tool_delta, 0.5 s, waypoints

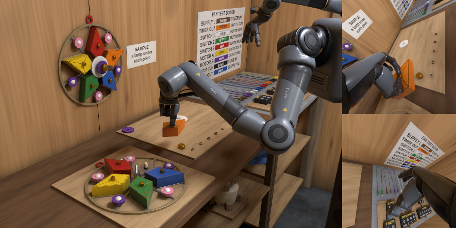R 383 243 1569, 0 100 0, -30 0 95, 96, tips 17 -13 122, 29 106 123, 6 107 125, -18 107 121. L 3 463 1097, -1 100 4, 14 4 -99, 2, tips 17 -32 107, 25 -56 109, 6 -45 63, -13 -42 57. Base. Camera 586, 0 36 93, 100 0 0

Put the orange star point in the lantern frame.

R500500500500500500500 L398617517500498454498t502495498i500505497m500500500r500501501 B500500500
